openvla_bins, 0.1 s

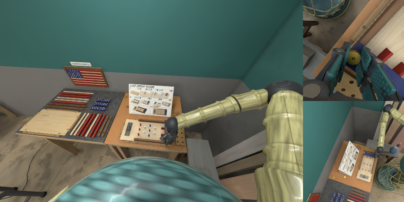R 127 298 763, 0 69 72, -30 -69 66, 22. Base. Camera 1686, 0 -69 -72

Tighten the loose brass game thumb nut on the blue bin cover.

128 128 128 128 157 158 1 128 128 128
